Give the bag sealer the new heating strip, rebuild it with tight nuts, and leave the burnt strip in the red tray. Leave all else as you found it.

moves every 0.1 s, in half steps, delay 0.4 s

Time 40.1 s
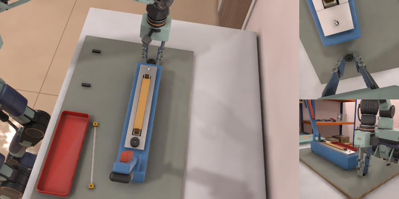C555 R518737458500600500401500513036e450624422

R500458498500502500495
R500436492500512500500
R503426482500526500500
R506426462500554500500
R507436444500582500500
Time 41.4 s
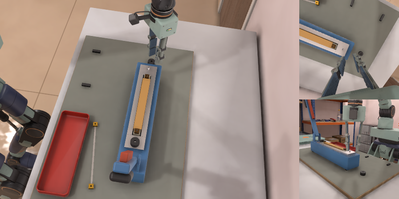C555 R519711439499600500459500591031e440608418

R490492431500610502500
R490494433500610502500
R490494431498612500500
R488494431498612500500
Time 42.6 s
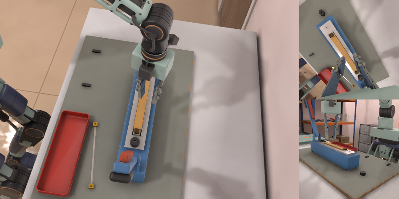C555 R513705394500600501586500448031e434601415

R482508431498560500500
R484510437500540500500
R487512455500522500500
R492512471
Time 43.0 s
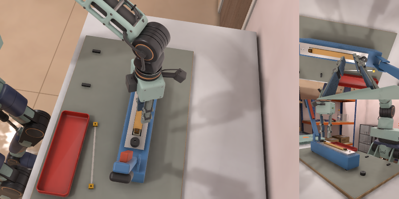C555 R509706379500600500521500402031e435602414

R497508488498502500500
hold
hold
hold
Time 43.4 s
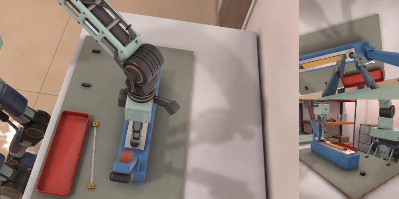C555 R506708366500600500487500401031e437604410

hold
hold
hold
R498516498
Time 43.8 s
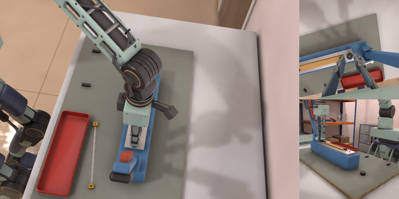C555 R505709364500600500486500401031e437605410

R496530498
R498532498
R498522500
R500512500
R500504500
hold
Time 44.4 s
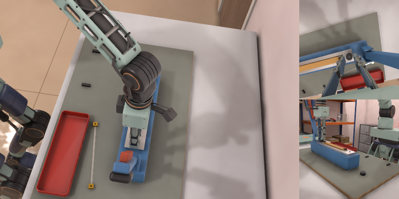C555 R505712364500600500486500401031e438606409

R500500500502500500486
hold
R500500500
hold
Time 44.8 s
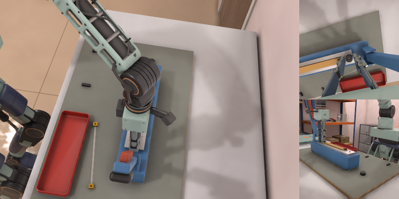C555 R505715364500600500486500401031e439607409

hold
hold
hold
hold
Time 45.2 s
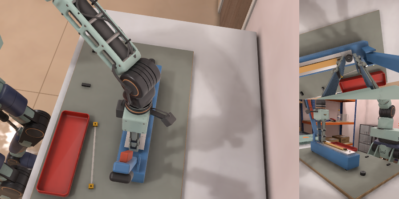C555 R505715364500600500486500401031e439607409

hold
R500500500500500500490
hold
hold
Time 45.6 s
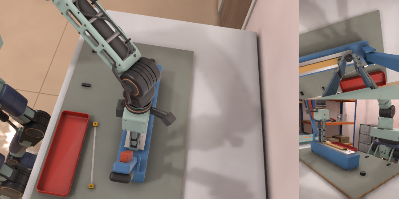C555 R505715364500600500486500401025e439607409

hold
hold
R500500500500456500500
R500500500500412500500
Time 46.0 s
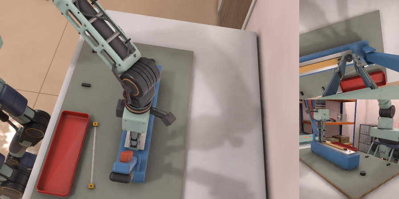C555 R505715364500600500486500401025e439607409

R500500500500394500500
R500500500500396498500
R500500500500394498500
R500500500500394498500
R500500500500394498500
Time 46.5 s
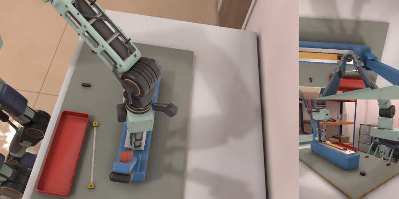C555 R505715364500600500527500404025e438606406

R500498500500394498500
R500498502500396498500
R500498502500398498500
R500498502502396498500e486496465
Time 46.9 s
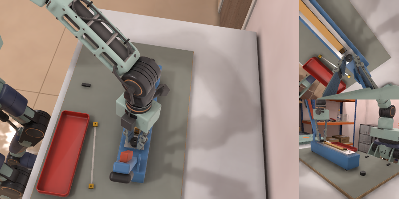C555 R505715364500600500588500453025e435605401

R500498500502394500500
R500498500502394500500
R500498500502394500500
R500498500502396500500
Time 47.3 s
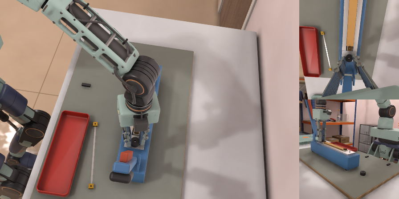C555 R505715364500600499596501529025e433604396

R500498500502396500500
R500498500502396500500
R500498500502396500500
R500498500502396500500
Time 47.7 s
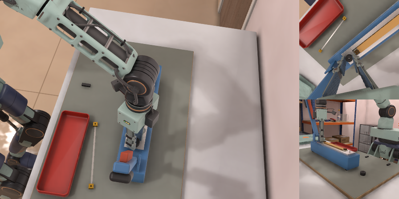C555 R504715364499600499546501589025e431604389

R500498500502394500500
R500498500502396500500
R500498500502396500500
R500498500502396500500e488512463
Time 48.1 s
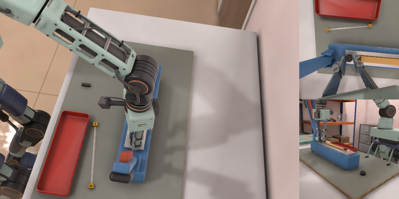C555 R504715364500600499469501595025e429604384

R500498500502394500500
R500498498502396502500
R502498498500394502500
R502498498500394502500
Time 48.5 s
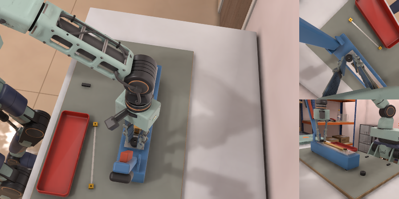C555 R504715364500600499411501545025e426605378

R502498498500402500500
R502498498500428500500
R502498498500460500510
R502498498500482500506
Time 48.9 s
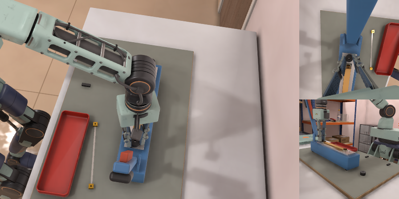C555 R504715364500600500405500468025e424608371

hold
hold
hold
hold
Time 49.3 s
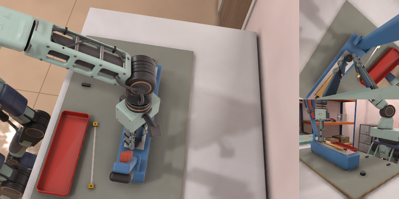C555 R505715364500600500430500429028e423610367

hold
hold
R498500502
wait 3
R500498500500546500500
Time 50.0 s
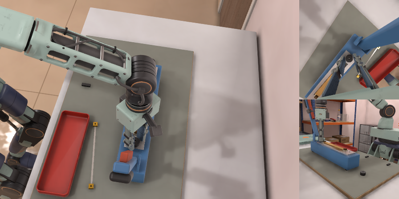C555 R505715364500600500430500429031e423610367

R500496500500592500500
R500496500500610500500
R500496500500610500500
R500496500500612500500
R500494500500610500500
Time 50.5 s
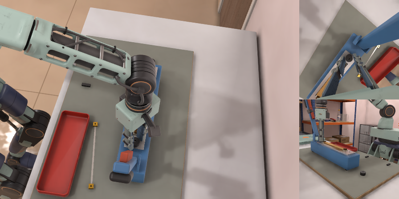C555 R504715364500600500421500438031e423610368

R500496500498608500500
R500498500498610500500e507490524
R498500502500610500500
R498500500500610500500
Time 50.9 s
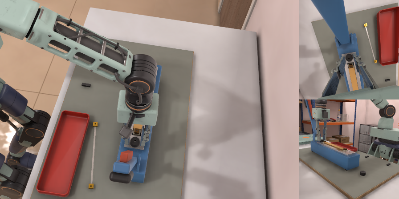C555 R504714364500600500402500518031e425606375

R500500500500610500500
R500500500500608500500
R500500500500610500500
R500500500500610500500
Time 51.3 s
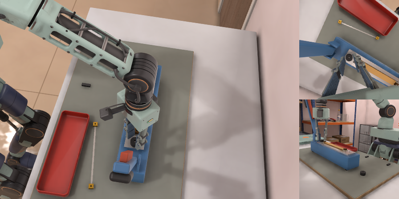C555 R504714364500600500447500585031e427604381

R500500500500610500500
R500500500500608500500
R500502502500610500500
R500502500500612502500
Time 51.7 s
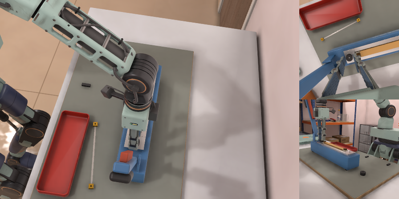C555 R504713364500600500527500596031e429603387

R500504500500610502500
R500504500500610500500
R500504500500610500500
R500504500500610500500
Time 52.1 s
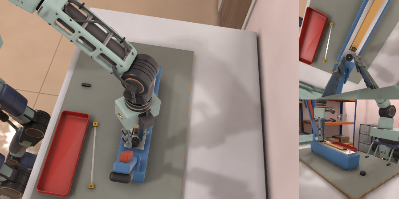C555 R504714364500600500589500545031e431602393

R500506502500610500500
R500504500500604502500
R500502500500562502500
R500502500498522500500
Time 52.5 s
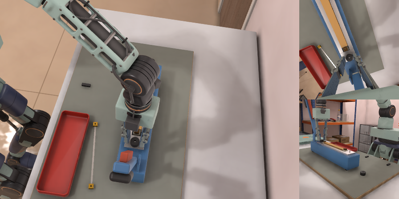C555 R504714364500600500593500464031e434603399

hold
R500500500500500500486
R500500500
hold
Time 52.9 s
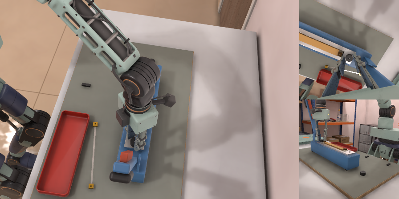C555 R504715364500600501549501413031e437605404

hold
hold
R498500502500500500491
hold
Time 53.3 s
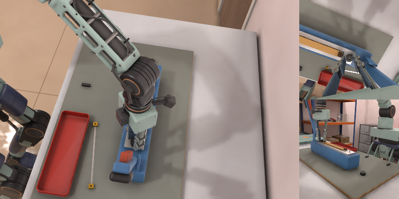C555 R504715364500600500547500412025e437605404

hold
R498500500500454500500
R498500500500408500500e488494469
R498500500500392500500
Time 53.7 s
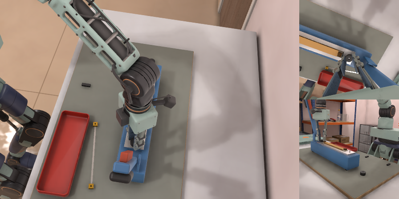C555 R504715364500600500547500412024e436605404

R498500500500392500500
R498498502502392500500
R498498502502390500500
R498498502502392500500
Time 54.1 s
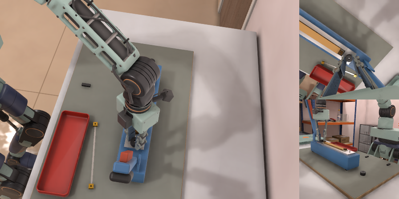C555 R504715364500600500574500433024e435604402

R498498502502392500500
R498498502502392500500
R498498502500392500500
R498498502500392500500
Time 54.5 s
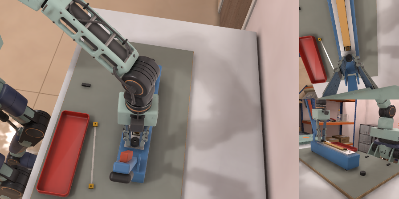C555 R505715364500600500600500508024e433603396

R498498502502392500500
R498498502502392500500
R498498502502390500500
R498498502500392500500
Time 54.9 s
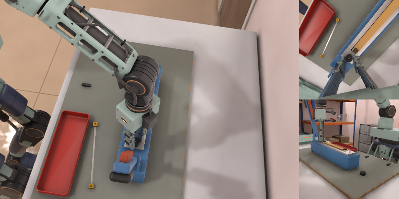C555 R505715364500600499562500578024e431603390

R498498502500390500500e488506465
R498498502500392502500
R498498502502394502500
R498498502502394502500
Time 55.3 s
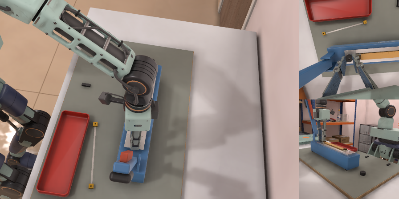C555 R504715364500600500486500599023e428604384

R498498502502390500500
R498498502502392500500
R498498502500392502500
R498498502500392502500
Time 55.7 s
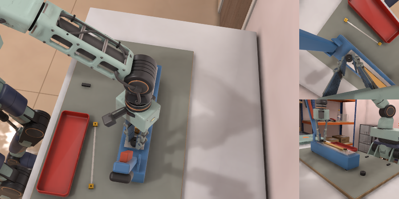C555 R504715364500600499418501558023e426605378

R496498502502398502500
R496498502502426502500
R496498502502460500510
R496498502500482500508
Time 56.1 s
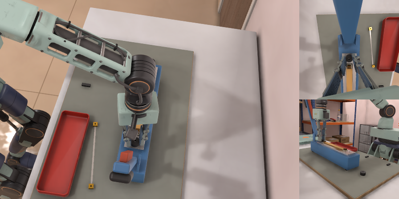C555 R504715364500600499402500479023e424607372

hold
hold
R502500500
hold
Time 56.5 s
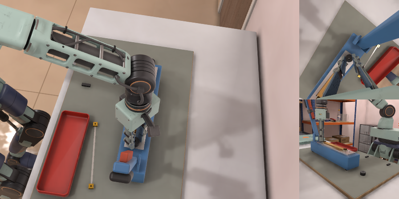C555 R504715364501600500428500430024e423609368

hold
R500498500500546500500
R500496500500592500500e505490516
R500496500500608500500
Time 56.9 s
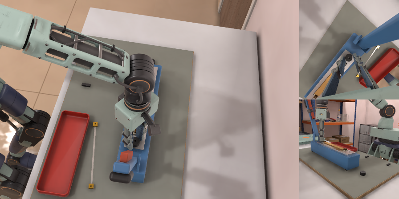C555 R504715364500600500430500429031e423609368

R500498498500608500500
R500496500500608500500
R500494502500610500500
R500498500500610500500
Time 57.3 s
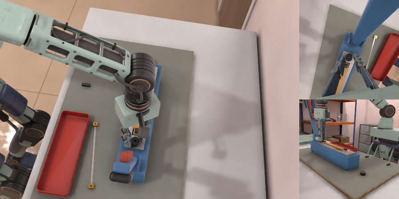C555 R504714364500600500406500466031e423608370

R500500500500610500500
R500500500500610500500
R500500500500608500500
R500500500500610500500
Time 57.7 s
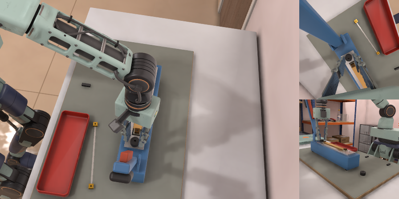C555 R504714364500600500412500547031e425605376

R500500500500612500500
R500500500500612500500
R500500500500610502500
R500500500500610502500
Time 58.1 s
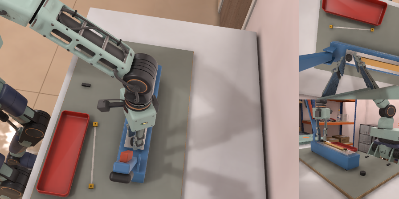C555 R504714364500600500474500597031e427603382

R500500500500610500500
R500500500498610500500
R500500500500608502500
R500504500500610500500
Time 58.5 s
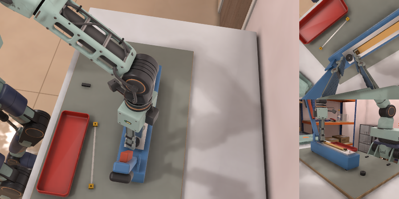C555 R504713364500600501555500583031e430603388

R500504498500612500500
R500504500500608500500e509504521
R500506500500610502500
R500506500500610502500
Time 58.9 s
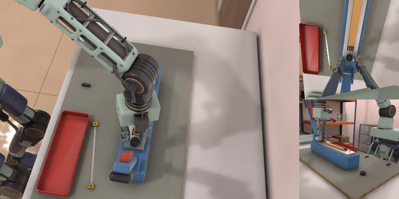C555 R504713364500600501599500515031e432603395

R502504500498602500500
R500502500498564500500
R500500500500524500500
hold
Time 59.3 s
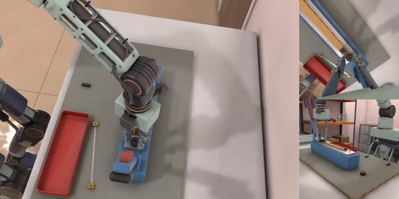C555 R504715364500600501578501437031e435604400

R500500500500498500486
hold
hold
hold
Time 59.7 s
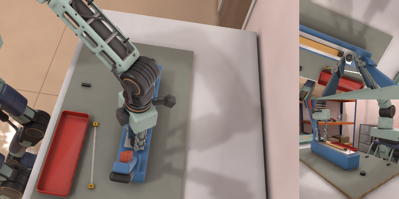C555 R504715364500600500547500412031e436605404

hold
hold
R500500500500500500490
hold
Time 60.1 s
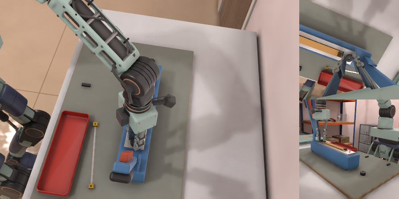C555 R504715364500600500548500412025e436605404

hold
hold
hold
R500500500500456500500
R500500500500410500500
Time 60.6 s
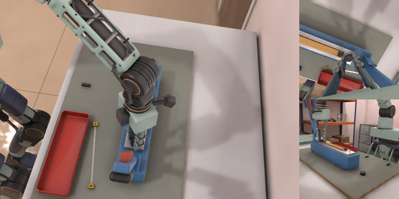C555 R504715364500600500548500412024e436605404

R498500500500392500500
R498500500500392500500
R498500500500392500500
R498500500502394500500
R498500500502392500500
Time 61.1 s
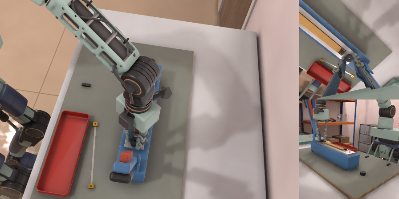C555 R504715364500600500580500440024e435604401

R498500500502390500500
R498500502500392500500
R498498502502390500500
R498498500502392500500e486502463
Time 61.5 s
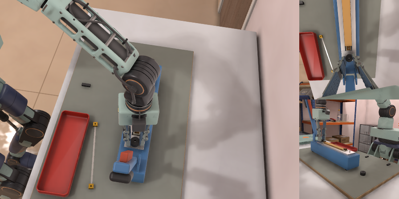C555 R505715364500600500598500517024e433603396

R498498500502390500500
R498498500502394500500
R498498500502394500500
R498498500502394500500
